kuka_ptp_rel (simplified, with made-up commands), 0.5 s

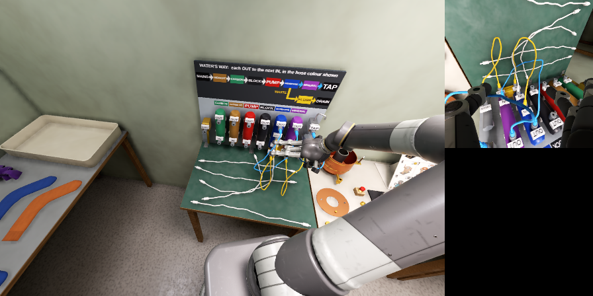R joints 90 33 53 118 -10 38 -119, 489 -267 1048, 39 24 -89, 34 86 38, 112, tips 0 -68 176, 30 124 157, 0 67 178, -30 123 159. Torso joints 844. Base. Head -8 48. Camera 18 145 1712, 66 -9 -74, -14 -99 0

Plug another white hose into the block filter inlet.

PTP_REL {A1 3.47, A2 -2.75, A3 1.75, A4 3.97, A5 0.84, A6 -0.60, A7 -1.14}
GRIP(112.2)
